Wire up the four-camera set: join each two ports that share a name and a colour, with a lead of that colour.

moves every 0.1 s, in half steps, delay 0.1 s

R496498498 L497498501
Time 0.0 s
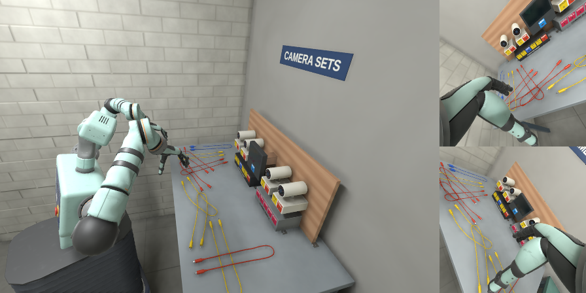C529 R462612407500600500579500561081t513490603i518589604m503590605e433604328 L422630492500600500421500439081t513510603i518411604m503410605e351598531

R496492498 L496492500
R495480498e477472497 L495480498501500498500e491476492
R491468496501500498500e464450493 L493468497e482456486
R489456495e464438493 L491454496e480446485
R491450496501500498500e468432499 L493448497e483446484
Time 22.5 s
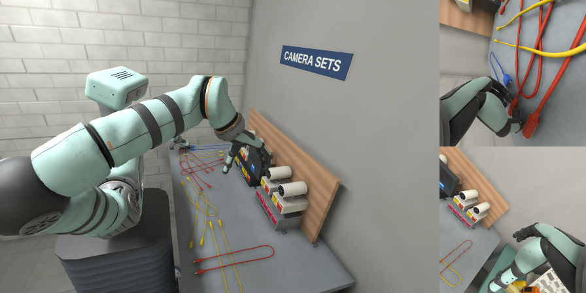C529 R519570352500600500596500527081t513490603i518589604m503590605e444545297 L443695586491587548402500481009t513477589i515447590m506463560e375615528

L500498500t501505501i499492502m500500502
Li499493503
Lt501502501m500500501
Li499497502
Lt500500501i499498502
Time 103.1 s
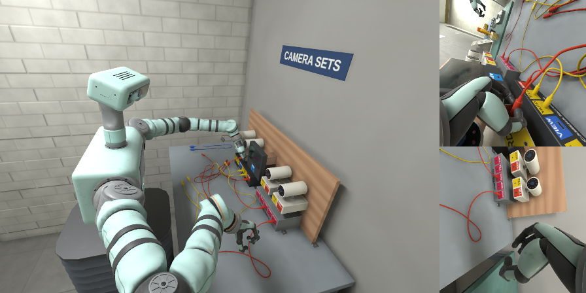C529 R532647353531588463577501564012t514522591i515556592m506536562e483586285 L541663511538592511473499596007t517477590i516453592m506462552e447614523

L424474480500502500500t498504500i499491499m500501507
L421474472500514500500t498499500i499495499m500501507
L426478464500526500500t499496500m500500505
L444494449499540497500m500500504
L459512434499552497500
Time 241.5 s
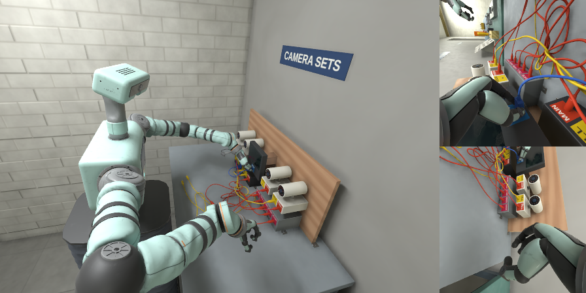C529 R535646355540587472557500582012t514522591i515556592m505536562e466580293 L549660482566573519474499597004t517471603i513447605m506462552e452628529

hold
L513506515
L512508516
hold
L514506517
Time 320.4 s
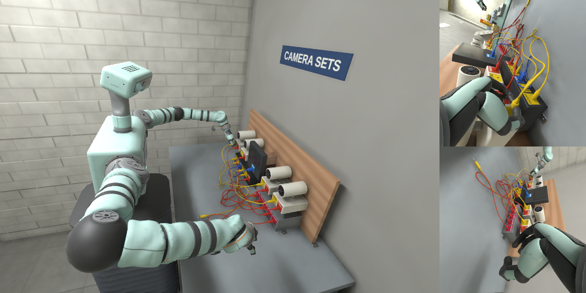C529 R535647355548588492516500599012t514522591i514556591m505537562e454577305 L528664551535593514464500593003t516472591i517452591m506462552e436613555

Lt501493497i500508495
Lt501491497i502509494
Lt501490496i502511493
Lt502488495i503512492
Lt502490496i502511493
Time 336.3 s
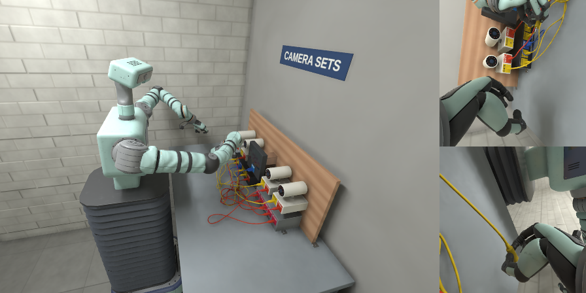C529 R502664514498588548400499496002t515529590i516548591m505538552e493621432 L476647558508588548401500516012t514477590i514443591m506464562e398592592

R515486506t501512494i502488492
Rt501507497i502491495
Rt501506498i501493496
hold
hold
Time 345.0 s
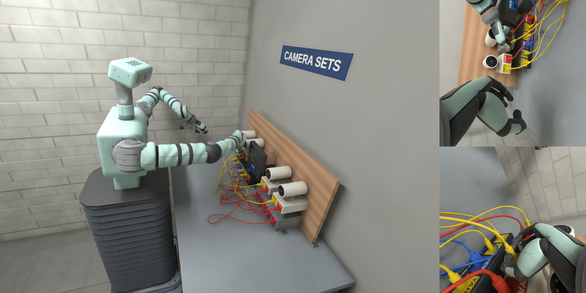C529 R537664523535593510471500596003t516528591i516547591m505538552e495610435 L476647558508588548401500516012t514477590i514443591m506464562e398592592

R511496496t500511495i502489493
R513498495t501513494i503488492
R516498494t501514493i502486491
R518498495500500500500t501516492i502484489
R518498495
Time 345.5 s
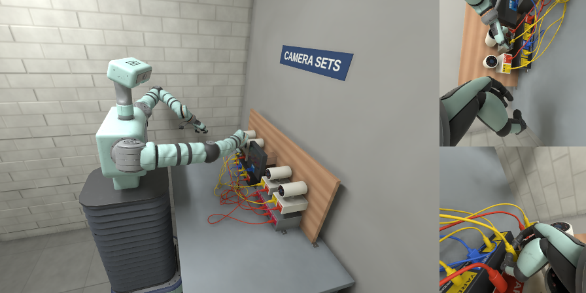C529 R539664523535593511471500596002t516529590i516548591m505538552e493611438 L476647558508588548401500516012t514477590i514443591m506464562e399592592

R518498493
Rt500516491i503484489
hold
hold
R509498495501500498500
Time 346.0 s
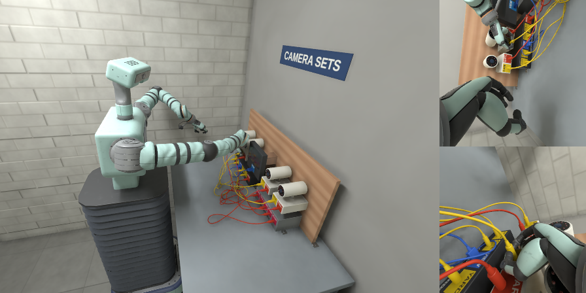C529 R540664524535593511470500595001t518530589i516548591m505538552e492612439 L475647558508588548401501516012t514477590i514443591m506464562e399592592

R501496498t499512494i502487493
R498496499500500500500t500504498i501495498
R496496498t500499500i500501500
Rt500499500
R495496496t500498500i499502500
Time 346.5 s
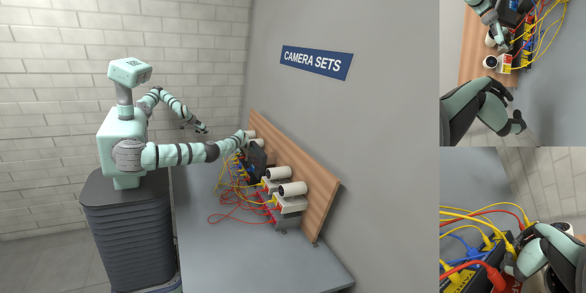C529 R539664524536593511470500595003t518528590i516549591m505538552e493611437 L476647558508588548401500516012t514477590i514443591m506464562e399592592

R482490492t500498500i500502500
R464482487t500495501i500507500m500500502e520470463
R445476476t498494501i499506500m500499505e525454448
R433474464t498497500e524448441
R435470443500502500500t498499500m500500505e521440433
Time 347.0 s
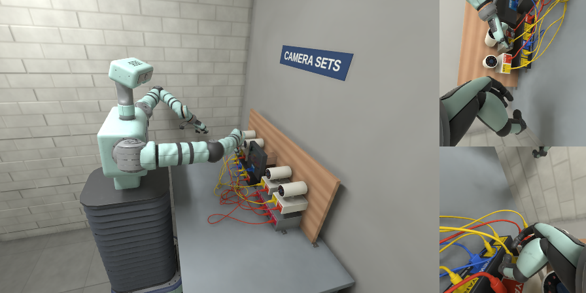C529 R531661520536592511470501595012t517522591i515556592m505537555e499601425 L476647558508588548401500516012t514477590i514443591m506464562e398592592

R449468421500506500500t498501500m500500505e516438419
R474474406500506500500
R495484397500506500500t499500500m500499503
R508490392498506499500
R512492392498506499500m500500501
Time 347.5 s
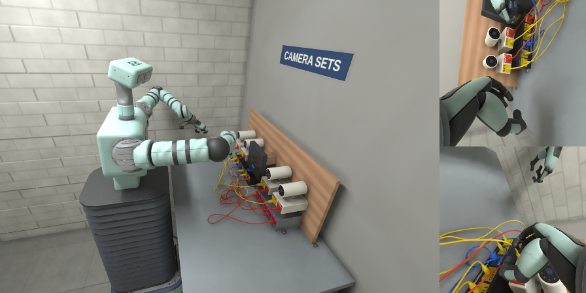C529 R523655497538592510475500597012t514523590i515556592m505537561e501589400 L476647558508588548401500516012t514477590i514443591m506464562e398592592

R513492395500506500500e485488409
R512494394500506500500e479488412
R512494394498506499500
R512492394498506499500
R512492394501506498500
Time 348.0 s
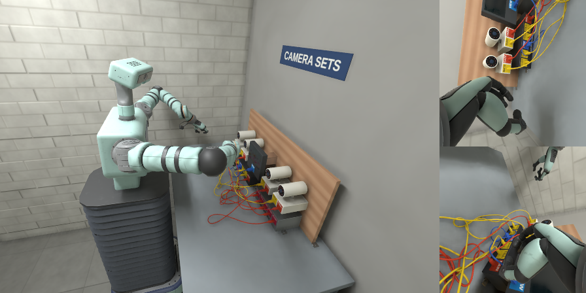C529 R527653468540591507481500598012t514522590i515556592m505537562e495586375 L476647558508588548401500516012t514477590i514443591m506464562e398592592

R512494394501506498500
R510494393498506499500
R509492395498506499500
R508492397499506497500
R506492396501508498500e444496443
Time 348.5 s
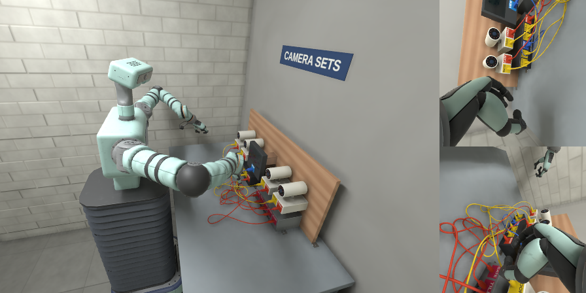C529 R531652439542591505486500599012t514522590i515556592m505537562e481586353 L476647557508588548401500516012t514477590i514443591m506464562e398592592

R504492395500508500500e442492448
R504490397498508499500e443492455
R503490399499508497500e441494459
R501490398499510497500e440490463
R495488397499512497500e439486469
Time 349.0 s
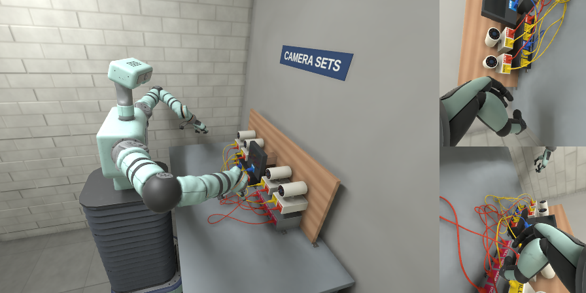C529 R533650410544590502494500600012t514522590i515556592m505537562e464584340 L476647557508588548401500516012t514477590i514443591m506464562e398592592

R491486400500512496500
R485488415500514496500
R479488432500516496500
R476488455500520496500
R477488473498522495500
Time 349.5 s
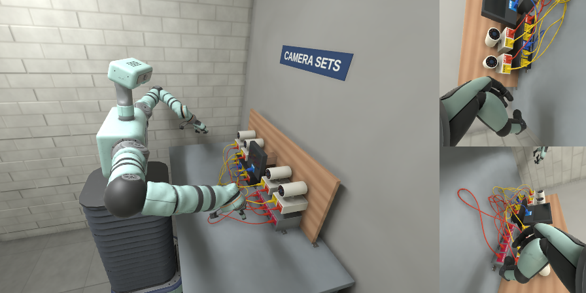C529 R530647387547588496508500600012t514522590i515556592m505537562e448579335 L476647557508588548401500516012t514477590i514443591m506464562e398592592

R485492489
R494496499500504500500
hold
hold
hold
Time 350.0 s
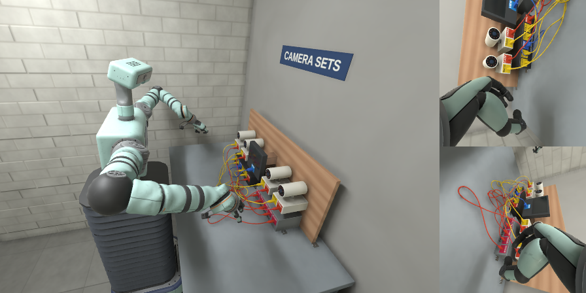C529 R528647384548587492516500599012t514522590i515556592m505537562e446578334 L476647557508588548401500516012t514477590i514443591m506464562e399592592

hold
R497496501
R498496504
hold
hold
hold
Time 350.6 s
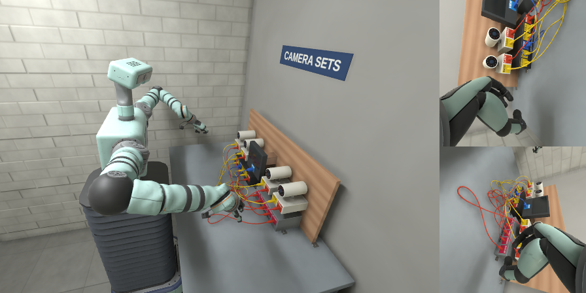C529 R528646385548587492517500599012t514522590i515556592m505537562e446578334 L476647557508588548401500516012t514477590i514443591m506464562e399592592

hold
hold
hold
hold
hold
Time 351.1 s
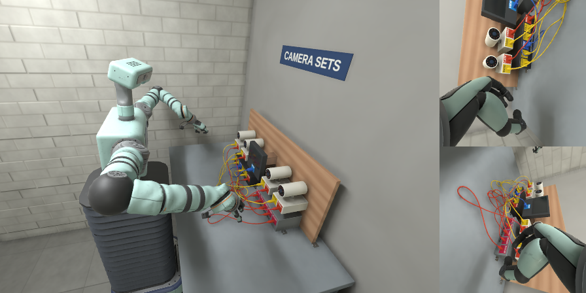C529 R528646385548587492516500599012t514522590i515556592m505537562e446578334 L476647557508588548401500516012t514477590i514443591m506464562e399592592

hold
hold
hold
hold
hold
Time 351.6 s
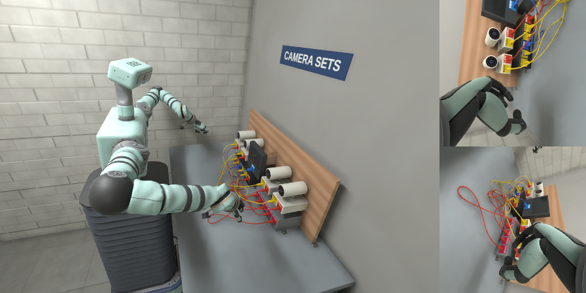C529 R528646385548587492516500599012t514522590i515556592m505537562e446578334 L476647557508588548401500516012t514477590i514443591m506464562e399592592

done
